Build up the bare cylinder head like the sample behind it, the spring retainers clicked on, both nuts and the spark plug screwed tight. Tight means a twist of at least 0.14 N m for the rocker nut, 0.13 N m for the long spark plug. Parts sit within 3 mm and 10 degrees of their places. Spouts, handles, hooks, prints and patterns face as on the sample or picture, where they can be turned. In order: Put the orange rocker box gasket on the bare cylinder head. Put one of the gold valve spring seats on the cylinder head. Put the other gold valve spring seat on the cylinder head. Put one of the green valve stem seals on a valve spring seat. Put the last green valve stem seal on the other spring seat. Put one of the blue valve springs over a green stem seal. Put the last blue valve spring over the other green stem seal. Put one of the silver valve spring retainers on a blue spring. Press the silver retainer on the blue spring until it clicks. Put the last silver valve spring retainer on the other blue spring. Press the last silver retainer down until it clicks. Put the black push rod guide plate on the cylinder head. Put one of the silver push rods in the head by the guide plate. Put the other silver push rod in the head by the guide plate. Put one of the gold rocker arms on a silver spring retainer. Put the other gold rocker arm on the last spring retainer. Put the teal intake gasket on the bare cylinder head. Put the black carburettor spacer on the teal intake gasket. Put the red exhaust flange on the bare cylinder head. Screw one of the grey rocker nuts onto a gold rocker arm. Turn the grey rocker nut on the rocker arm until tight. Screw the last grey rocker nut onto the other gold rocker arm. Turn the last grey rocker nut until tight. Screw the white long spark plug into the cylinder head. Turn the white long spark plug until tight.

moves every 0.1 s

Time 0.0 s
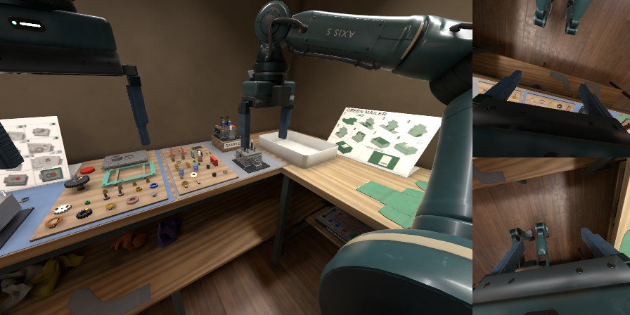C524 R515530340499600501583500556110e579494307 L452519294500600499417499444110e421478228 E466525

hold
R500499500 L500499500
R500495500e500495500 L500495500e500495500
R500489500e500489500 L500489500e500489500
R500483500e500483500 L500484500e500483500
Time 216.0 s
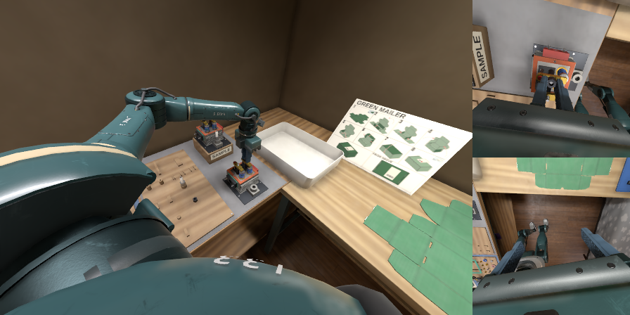C542 R610524247500600501579500438110e599488176 L508616374499600499546500411016e441544345 E538542

L500501500500559500500
L500501500500558500500
L500501500500558500500e500497500
L500501500500558500500
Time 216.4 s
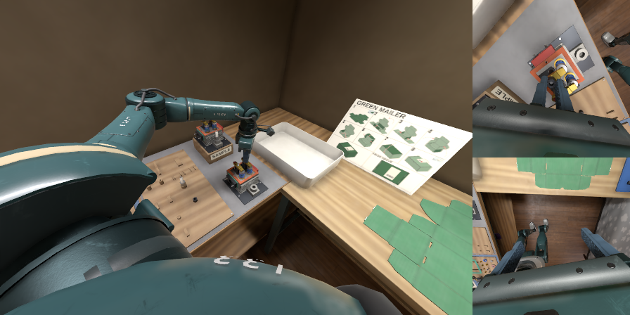C542 R610524247501600501579500438110e599488176 L508616374499600500465499406016e441544345 E538542

L501501499500558500500
L500501499500558500500
L500501499500558500500
L500501499500558500500
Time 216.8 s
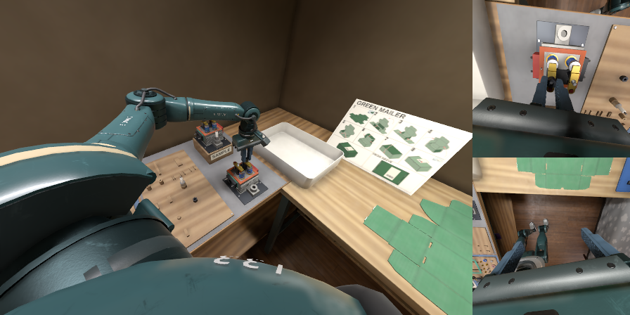C542 R610524247500600501579500438110e599488176 L508616374499600500407499462016e441544345 E538542

L500501499500558500500
L500501499500558500500e499496500
L500501499500559500500
L500501499500559500500
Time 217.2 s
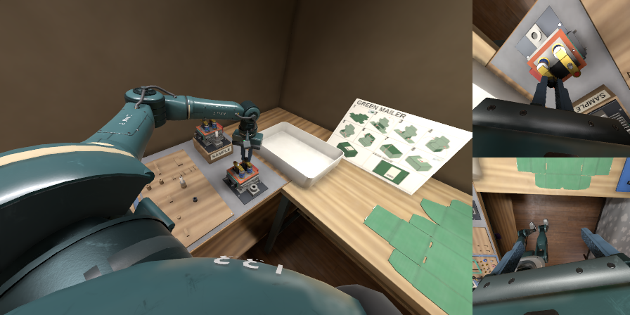C542 R610524247500600501579500438110e599488176 L508615374500600500410500543016e441543345 E538542

L499501499499555500500
L499501499499536500500
L500501500500515500500
hold
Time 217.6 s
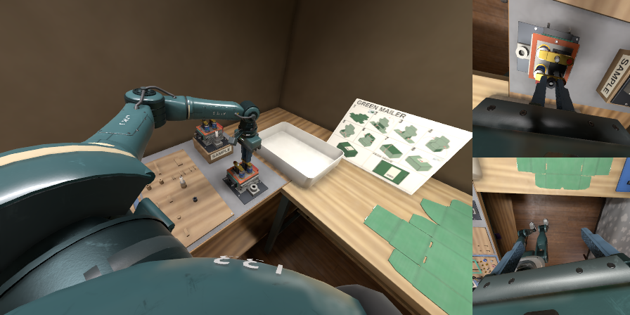C542 R610524247500600501579500438110e599488176 L508616374500600499442501581018e441543345 E538542

hold
L500500500500501500510
L500500500500501500506
hold
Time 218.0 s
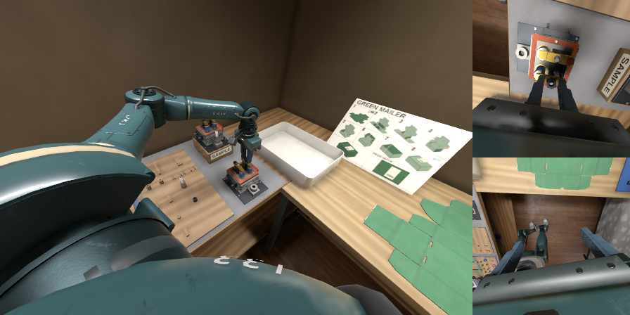C542 R610524247500600501579500438110e599488176 L508616374500600499443500582024e441543345 E538542

hold
hold
hold
L500497500
L500492500
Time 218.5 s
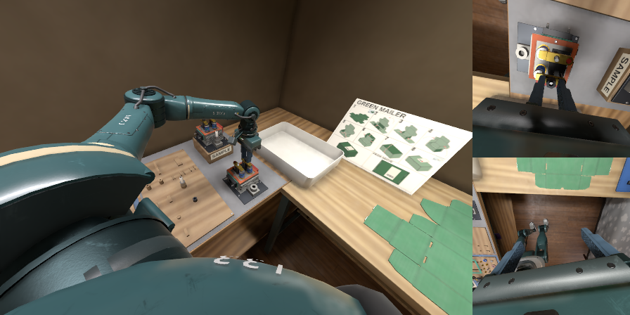C542 R610524247500600501579500438110e599488176 L508615374500600499443500582024e441543345 E538542

L497486498500495500500
L491484494500487500500
L481488489500477500503
L473497485500466500500
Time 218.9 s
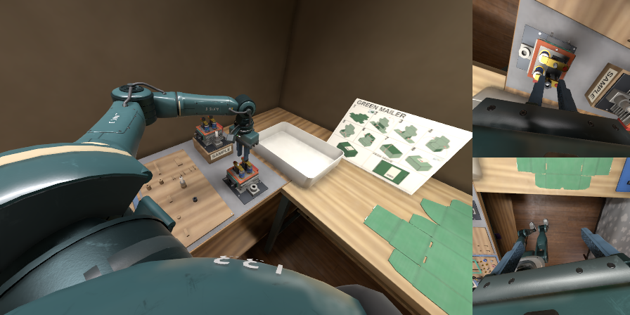C542 R610524247500600501579500438110e599488176 L504610371500600500429500571025e435541344 E538542

L468505482500459500500
L466507480499456500500
L466508480499455500500e465497485
L467513480499456500500
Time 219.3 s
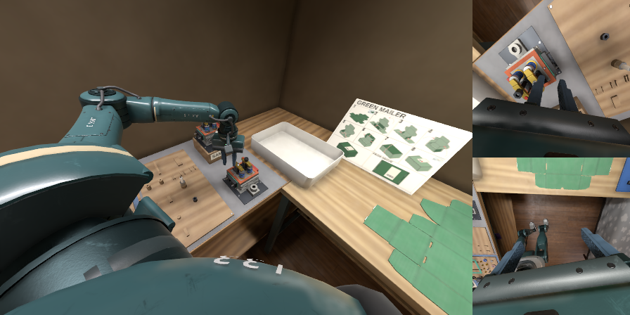C542 R610524247500600501579500438110e599488176 L489613363500600500400500510027e421541339 E538542

L466519480500456500500
L466524480500456500500
L466525480499456500500
L466526480499456500500
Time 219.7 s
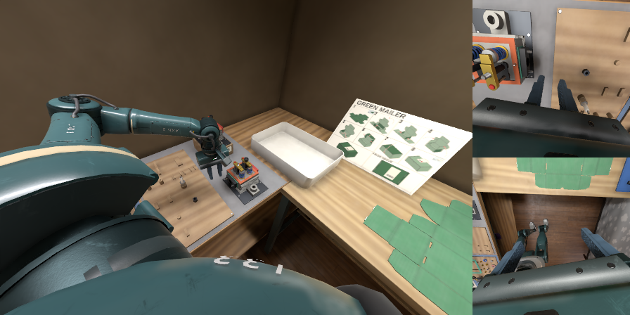C542 R610524247500600501579500438110e599488176 L475622354500600500414500450027e409543331 E538542

L466526480499455500500
L466526480500455500500
L467524481500457501500
L469523482499460501500
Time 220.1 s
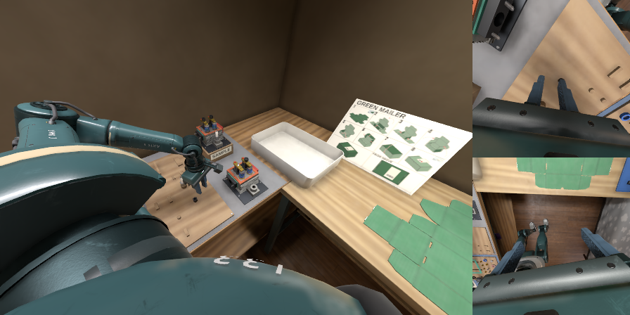C542 R610524247500600501579500438110e599488176 L461633346500600500459500409027e400543323 E538542

L475519485499467500500
L482514489500476500500
L490507494500486500500
hold
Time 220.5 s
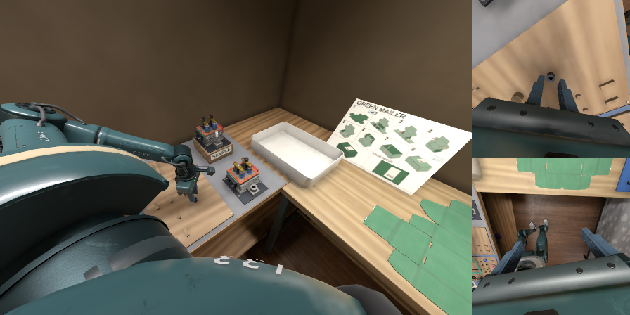C542 R610524247500600501579500438110e599488176 L454638342500600499489499401027e396541319 E538542

hold
hold
L500504500
L500507500501499501500
L500511500
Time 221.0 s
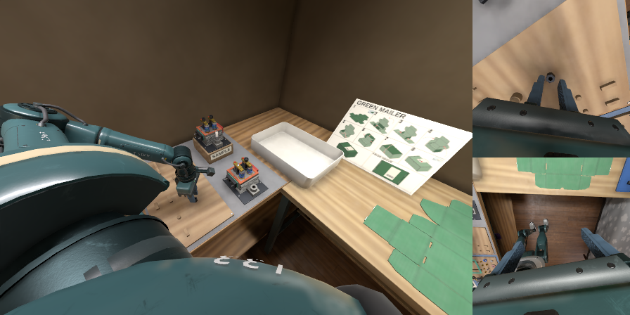C542 R610524247500600501579500438110e599488176 L454639342500600499489499401027e396542319 E538542

L501512501
L500512500
L500509500
L500505500
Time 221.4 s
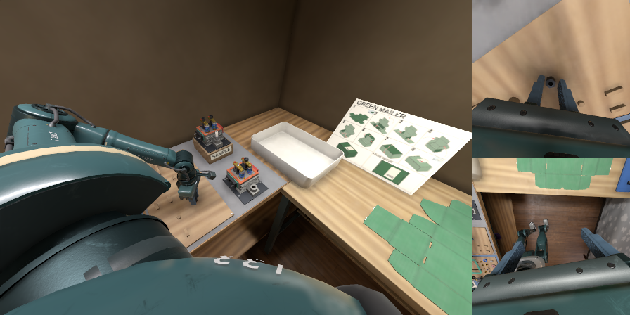C542 R610524247500600501579500438110e599488176 L454644342499600500490500400027e398543321 E538542

L500502500500500500482
hold
hold
hold
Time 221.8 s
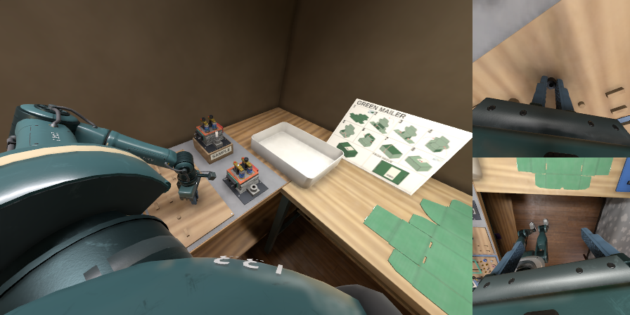C542 R610524247500600501579500438110e599488176 L454644342499600500490500400017e398543322 E538542

hold
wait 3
L500498500
L501493500
L502487501500498500500
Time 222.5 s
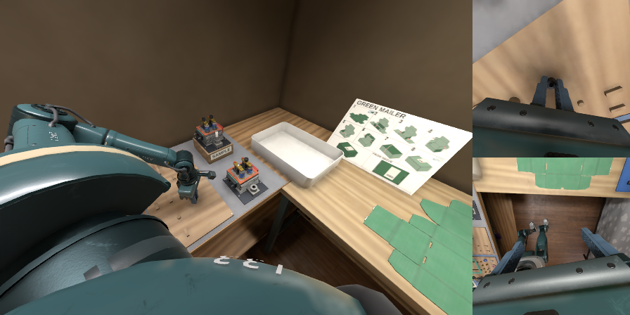C542 R610524247500600501579500438110e599488176 L454642342499600500490500400016e398543321 E538542

L507481504500487500500
L513477507500474500500
L518478510500463500500
L522481512500456499500
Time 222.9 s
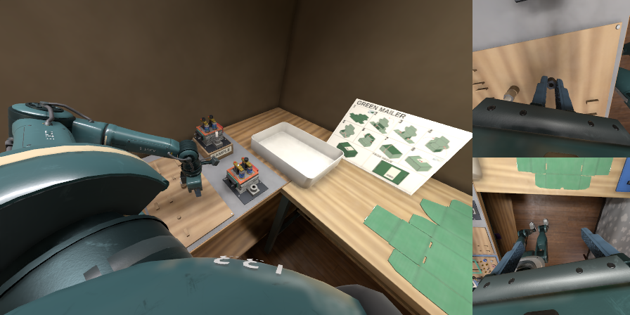C542 R610524247500600501579500438110e599488176 L460634345499600500530500405016e398542321 E538542

L524483514500453499500
L524483514499452500500e514500515
L524483513499453500500
L524483513500452500500
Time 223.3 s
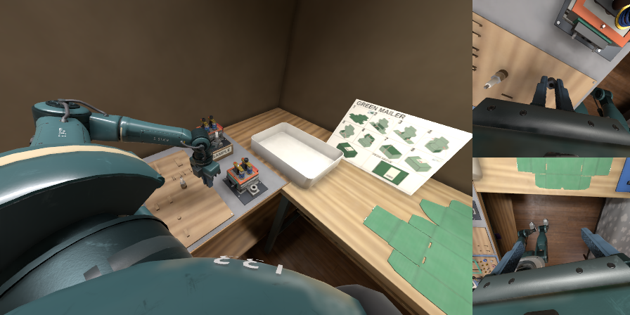C542 R610524247501600501579500438110e599488176 L469628350500600499579499438016e404543327 E538542

L524484512500452500500
L524483513500452499500
L524483514500453499500e516497513
L524483514500452500500
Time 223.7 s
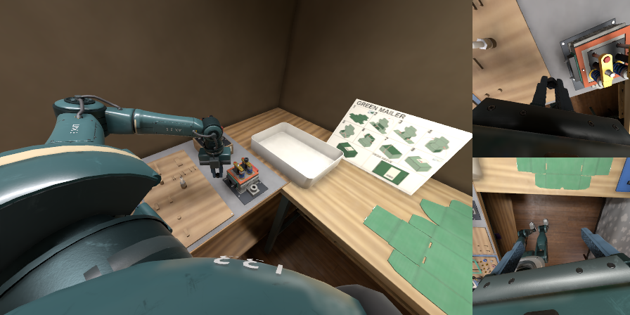C542 R610524247500600501579500438110e599488176 L480620357501600499600499510016e410543332 E538542

L524483513500452500500
L524483512500452500500
L523485513500453500500
L524487514500453500500
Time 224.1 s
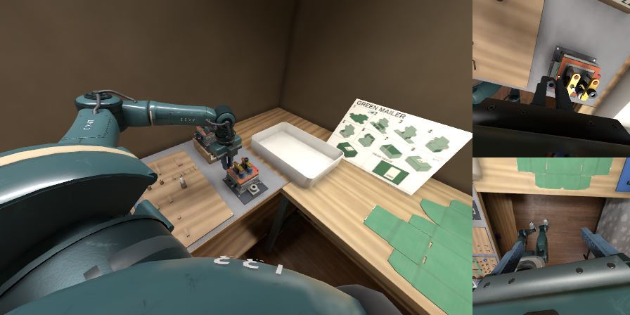C542 R610524247500600501579500438110e599488176 L489614361501600500577499564016e419543337 E538542

L524490513499452500500
L522493512499454500500e522498510
L518496510499462500500
L513498507500474500500
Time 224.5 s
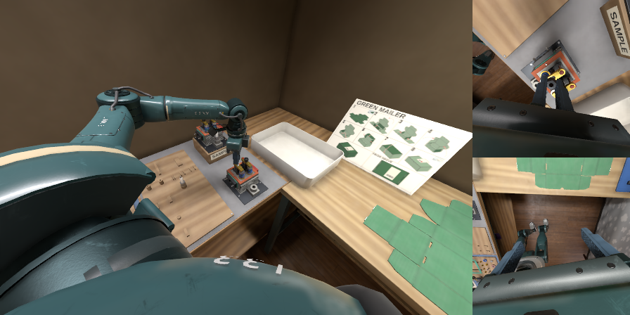C542 R610524247501600501579500438110e599488176 L499611367500600499519501598016e428543341 E538542

L507500503500486500500
hold
hold
L499500500
hold
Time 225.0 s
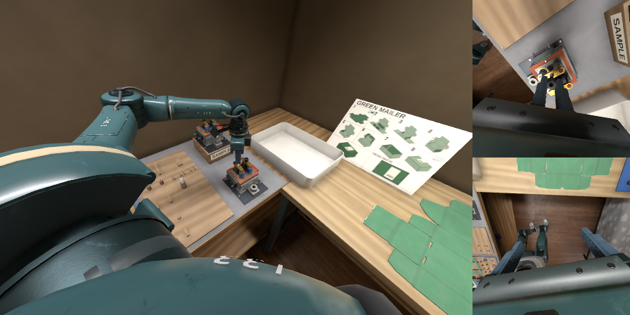C542 R610524247500600501579500438110e599488176 L500611367500600500511500599016e429543342 E538542

hold
L500502500
L500504500
L500507501500500501500
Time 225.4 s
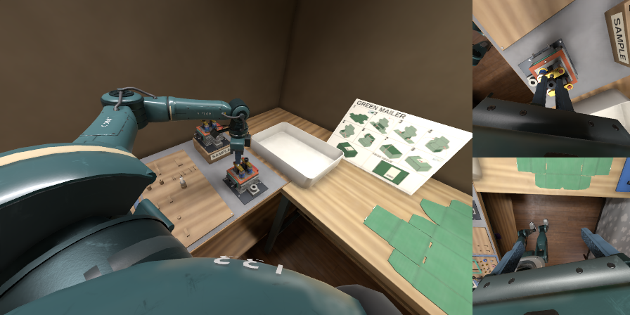C542 R610524247500600501579500438110e599488176 L500612367500600500512500599016e429543342 E538542

L500508501
L500508500
L500507500
L500506500
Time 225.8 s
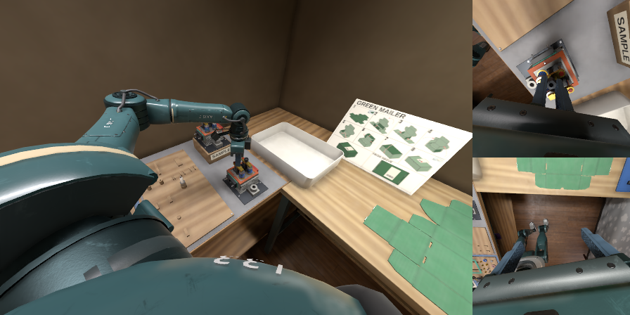C542 R610524247500600501579500438110e599488176 L500615367499600500512501599016e430544342 E538542

L500505501500504500500
L500503500500524500500
L500503500500546500500
L500503500500558500500
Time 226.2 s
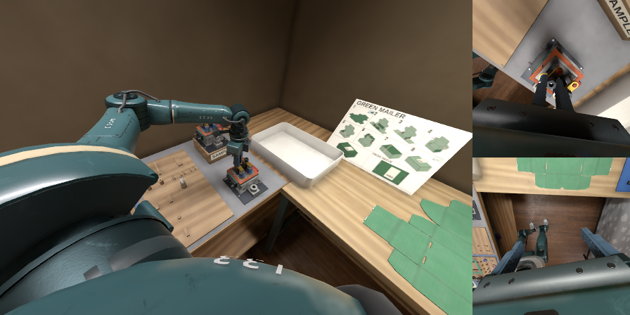C542 R610524247500600501579500438110e599488176 L500615368499600500542501591016e431545342 E538542

L500503500500561500500e502497501
L500503500500561500500
L500503500500561500500
L500503500500562500500
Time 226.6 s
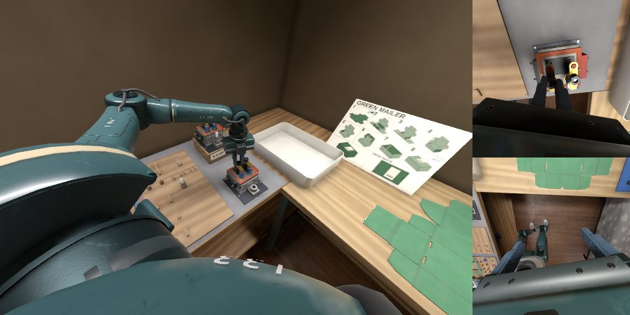C542 R610524247500600501579500438110e599488176 L500615368499600500596501526016e431544343 E538542

L501503500500562500500
L501503500500562500500
L500503500500561500500e502498501
L500503500500562500500
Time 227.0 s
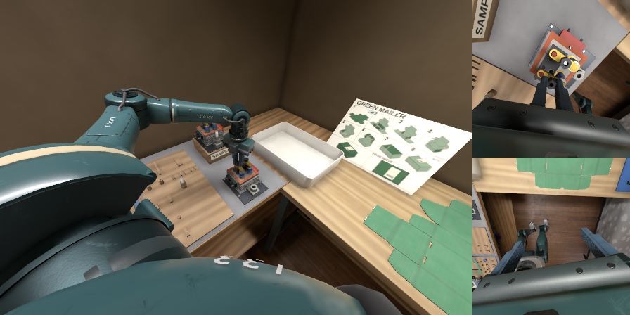C542 R610524247500600501579500438110e599488176 L500615368499600500576500435016e431543343 E538542

L500503500500562500500
L500503500500561500500
L500503500500562500500
L500503500500562500500e500499500
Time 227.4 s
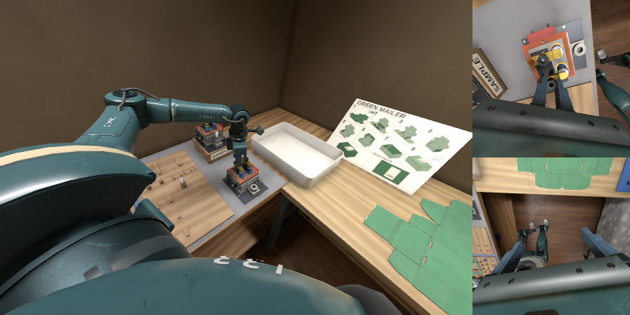C542 R610524247500600501579500438110e599488176 L500615367500600500499500400016e431543342 E538542

L500503500500561500500
L500503500500562500500
L500503500500562500500
L500503500500562500500e500499500
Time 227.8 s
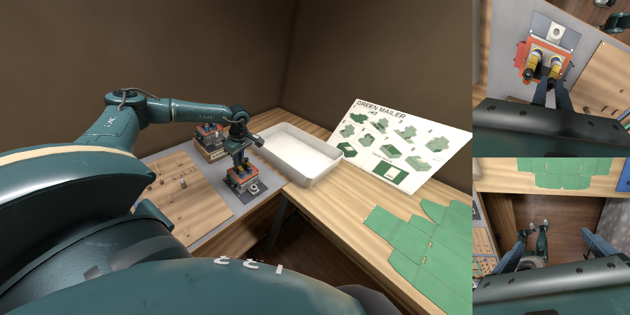C542 R610524247501600501579500438110e599488176 L500615367500600500423500436016e431543343 E538542

L500503500500561500500
L500503500500562500500
L500503500500562500500
L500503500500562500500e502498501
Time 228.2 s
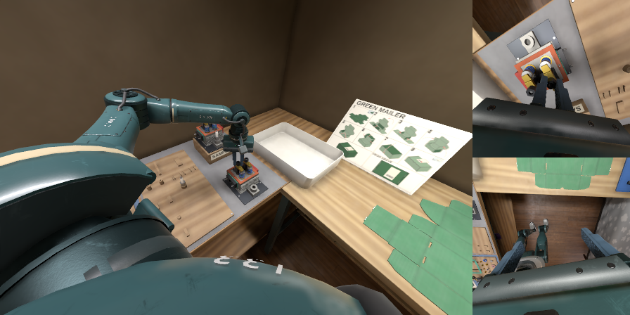C542 R610524247500600501579500438110e599488176 L500616367500600500402500518016e431543343 E538542

L500503500500561500500
L500503500500562500500
L500503500500558500500
L500503500500538500500
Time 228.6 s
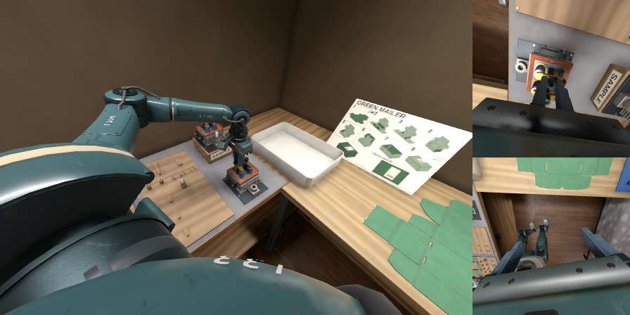C542 R610524247500600501579500438110e599488176 L500615367500600500440500580016e431542343 E538542

L500503500500515500500
hold
hold
L500503500500500500510
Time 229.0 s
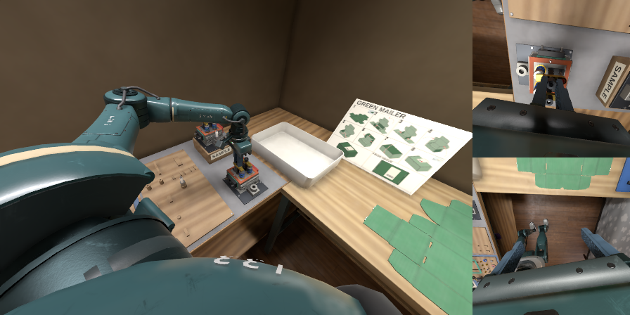C542 R610524247501600501579500438110e599488176 L499615368499600500451500587016e431543343 E538542

L500503500500500500509
hold
hold
hold
L500496500
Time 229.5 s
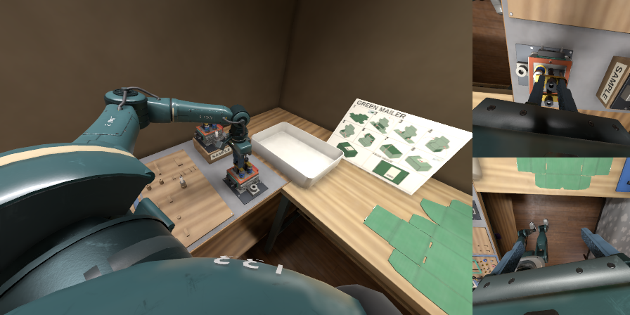C542 R610524247500600501579500438110e599488176 L499616367499600500451500587025e431543343 E538542

L500494500500496500500
L500495500500476500500
L500499500500454500500e500499500
L500500500500442500500
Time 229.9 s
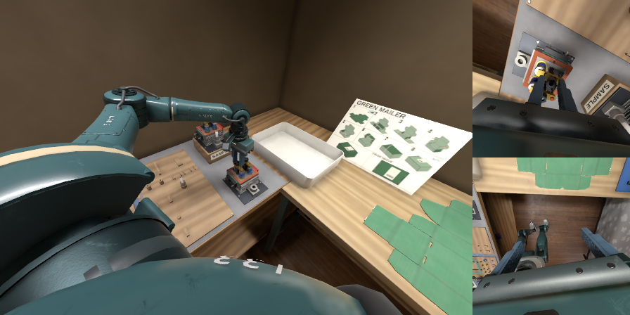C542 R610524247501600501579500438110e599488176 L499615367500600500419500559025e431543342 E538542

L500500500500439500500
L500500500500439500500
L500500500500439500500e499497500
L500500500500439500500
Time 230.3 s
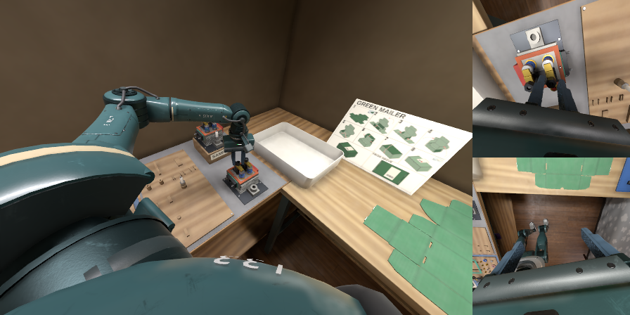C542 R610524247500600501579500438110e599488176 L499615367499600500401499487025e431543342 E538542

L500500500500439500500
L500500500500439500500
L500500501500439500500
L500500500500438500500
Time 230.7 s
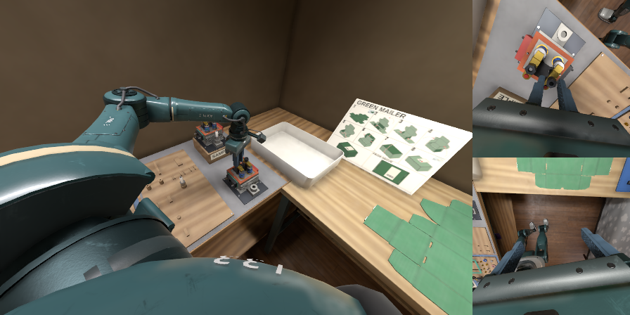C542 R610524247500600501579500438110e599488176 L499614367499600499456499410025e431543342 E538542

L500501500500439500500e500499500
L500500500500439500500
L500500500500439500500
L500500500500439500500
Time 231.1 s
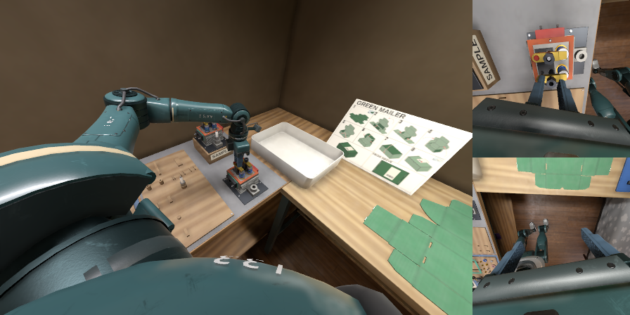C542 R610524247501600501579500438110e599488176 L499615367499600499531500405025e431543342 E538542

L500500500500439500500
L500500500500439500500e502498501
L500500500500439501500
L500500500500440500500
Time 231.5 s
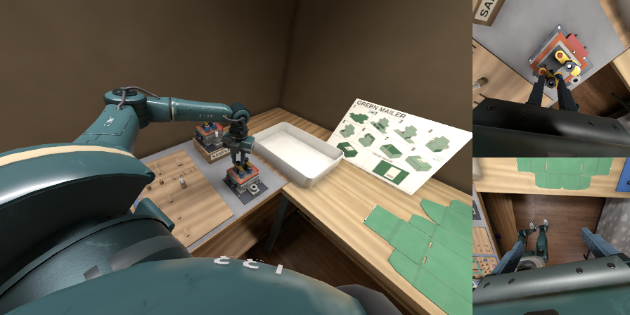C542 R610524247500600501579500438110e599488176 L500614367499600499596501473025e431543342 E538542

L500500500500439500500
L500500500500439500500
L500500500500438501500
L500501500500439501500e500499500
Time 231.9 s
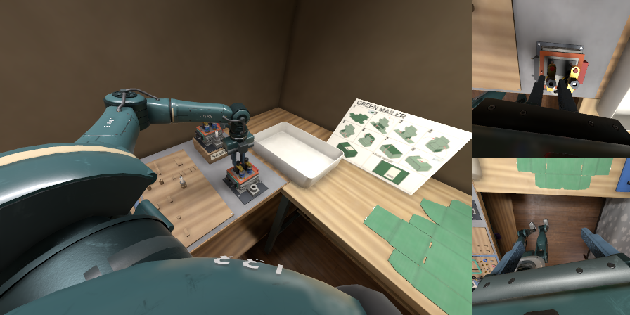C542 R610524247500600501579500438110e599488176 L499615367499600499583501556025e430544342 E538542

L500500500500443500484
L500500500500463500500
hold
L500500500
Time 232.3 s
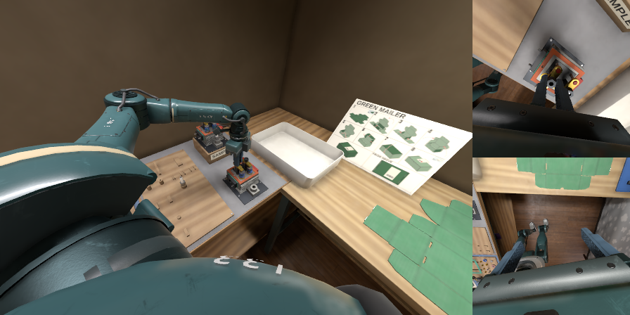C542 R610524247500600501579500438110e599488176 L499615367499600499551501586016e431544342 E538542

hold
L500500500500500500500
L500500500500504500500
L500500500500524500500
L500500500500547500500
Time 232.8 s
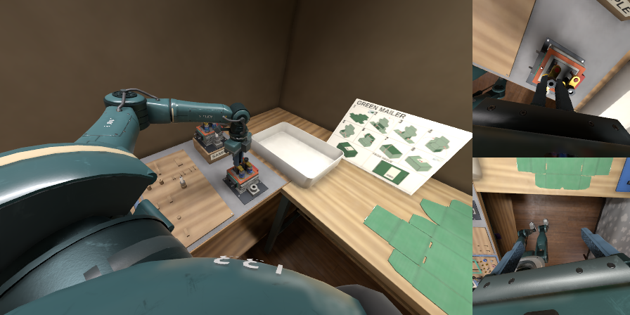C542 R610524247500600501579500438110e599488176 L499615367499600499569501573016e430544342 E538542

L500500500500559500500
L500500500500561500500e502497501
L500500500500560500500
L500500500500561500500
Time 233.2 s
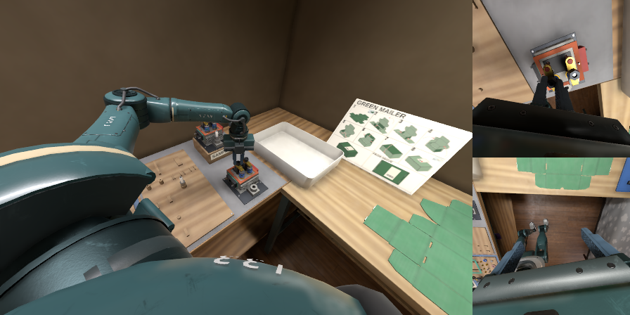C542 R610524247500600501579500438110e599488176 L499615367499600499600501495016e431543342 E538542

L500500500500561500500
L500500500500561500500
L500500500500561500500e500498500
L500500500500561500500
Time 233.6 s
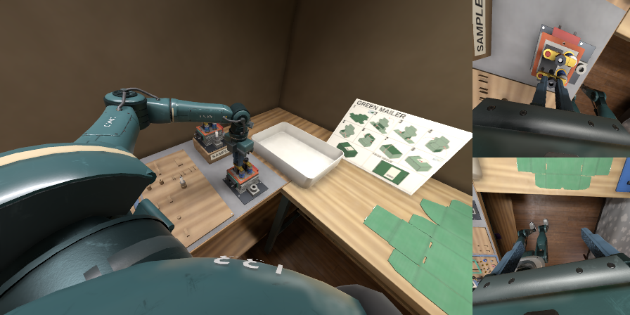C542 R610524247501600501579500438110e599488176 L499615367499600500568500427016e431543342 E538542

L500500500500561500500
L500500500500561500500
L500500500500561500500e499496500
L500500500500561500500
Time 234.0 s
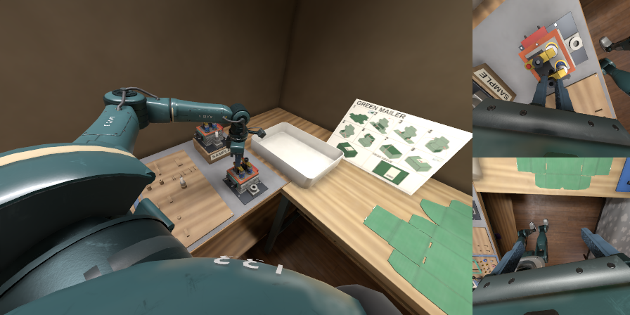C542 R610524247500600501579500438110e599488176 L499615367499600500477500403016e431543342 E538542

L500500500500561500500
L500500500500561500500
L500500500500561500500
L500500500500561500500
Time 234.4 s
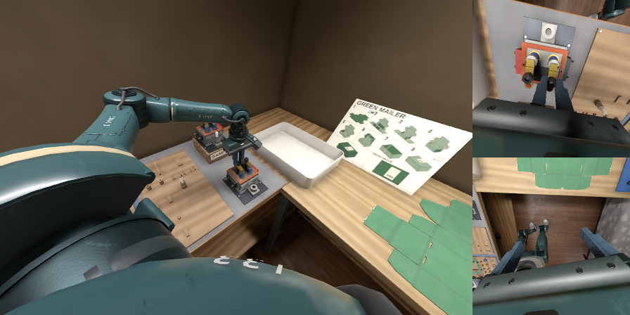C542 R610524247500600501579500438110e599488176 L499615367500600500411500455016e430543342 E538542

L500500500500561500500
L500500500500561500500e502497501
L500500500500561500500
L500500500500561500500
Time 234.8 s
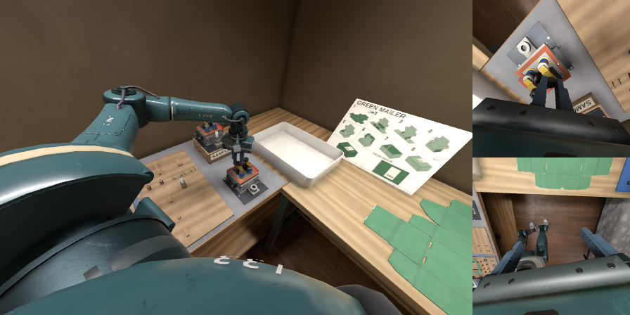C542 R610524247500600501579500438110e599488176 L499615367500600500408500539016e430542342 E538542

L500500500500561500500
L500500500500558500500
L500500500500537500500
L500500500500515500500
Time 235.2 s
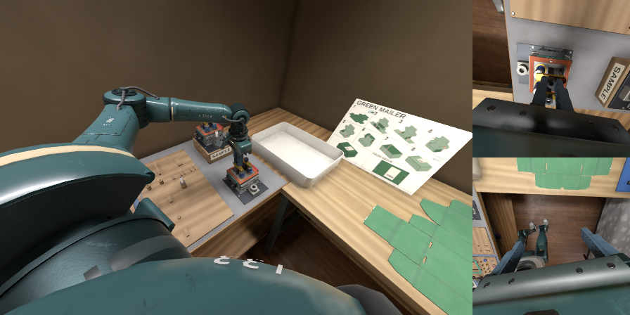C542 R610524247500600501579500438110e599488176 L499615367500600499451500587016e430543342 E538542

hold
hold
L500500500500499500510
L500500500500499500509
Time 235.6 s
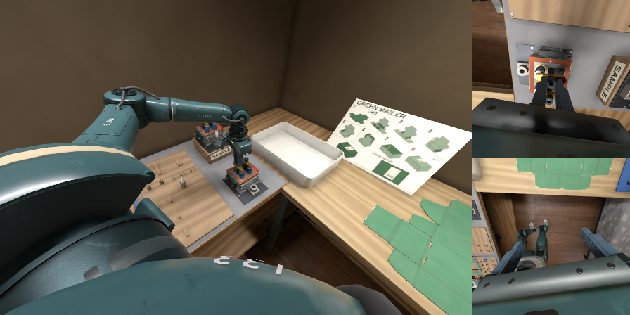C542 R610524247500600501579500438110e599488176 L499615367500600499451500587021e430543342 E538542

hold
hold
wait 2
L500500500500496500500
L500500500500476500500e502496501
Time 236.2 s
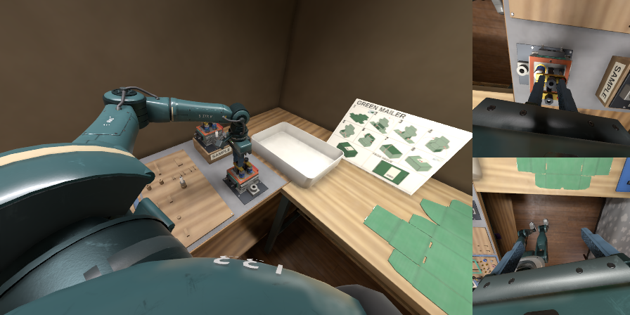C542 R610524247500600501579500438110e599488176 L499615367500600499450500586025e430543342 E538542

L500500500500454500500
L501500500500442500500
L500500500500439500500
L500500500500439500500
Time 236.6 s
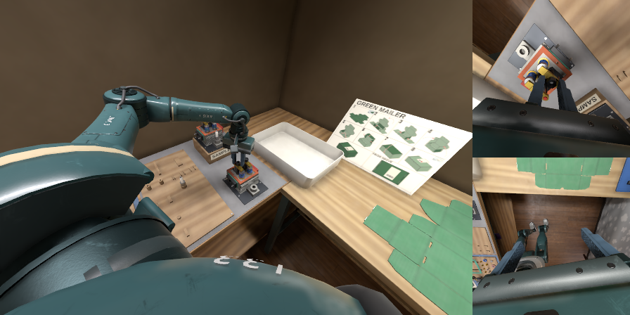C542 R610524247500600501579500438110e599488176 L500615367500600500408500540025e431542342 E538542

L500500500500438500500
L500500500500438500500
L500500500500439500500e500499500
L500500500500439500500
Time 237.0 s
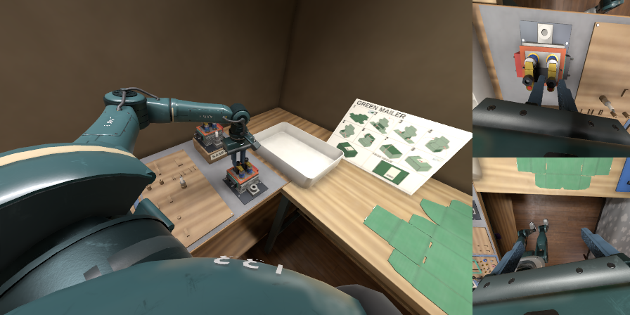C542 R610524247500600501579500438110e599488176 L499615367499600500416500446025e431543342 E538542

L500500500500439500500
L500501500500439500500
L500500500500439500500e499497500
L500500500500438500500
